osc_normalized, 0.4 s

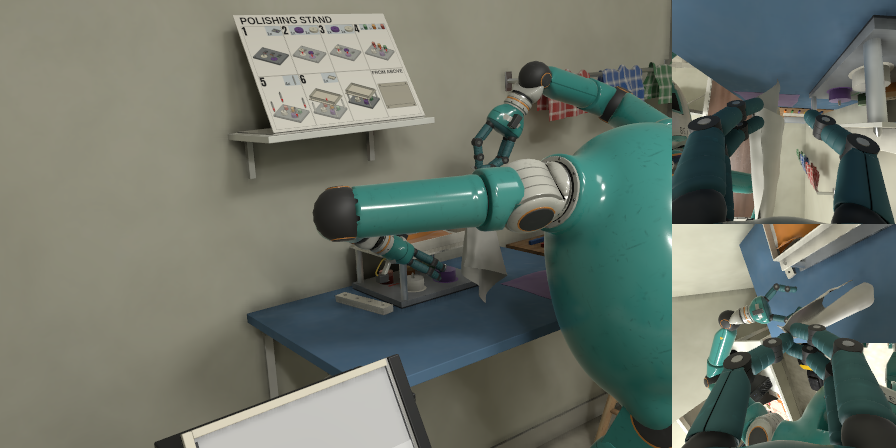R 389 39 350, 18 58 -79, -23 -76 -61, 0, tips 0 2 143, 12 15 146, -12 8 144. L 426 169 118, 0 -82 -58, 100 0 0, 45, tips 0 31 146, 12 -30 147, -12 -30 147. Base. Camera -725 1092 558, 84 -50 -21, -52 -85 -7

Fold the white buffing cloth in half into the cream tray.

[0.000, 0.000, 0.000, 0.000, 0.000, 0.000, 1.00, 0.000, 0.000, 0.000, 0.000, 0.000, 0.000, 0.000, 0.000, 0.000, 0.000, 0.000, 0.000, 0.000, 0.000, 0.000, 0.29, 0.000, 0.000, 0.000, 0.000, 0.000, 0.000, 0.000, 0.000, 0.000, 0.000, 0.000, 0.000]
